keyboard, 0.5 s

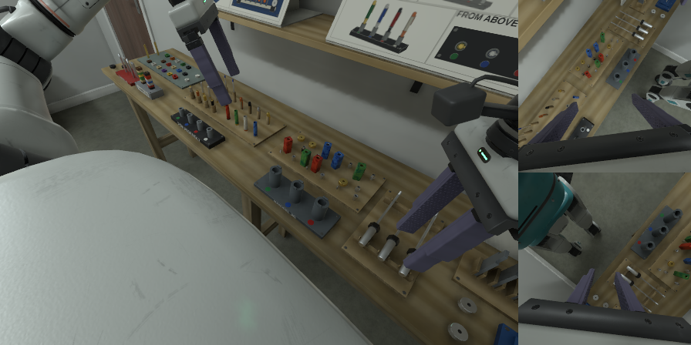R 212 297 143, -12 99 -4, 26 7 96, 48. L -67 244 501, 35 94 -2, -6 0 -100, 128. Base. Head 49 47. Camera 1342, 0 74 68, 100 0 0

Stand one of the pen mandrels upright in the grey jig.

R> d37 f71 w67 k4 e46 j4 x21
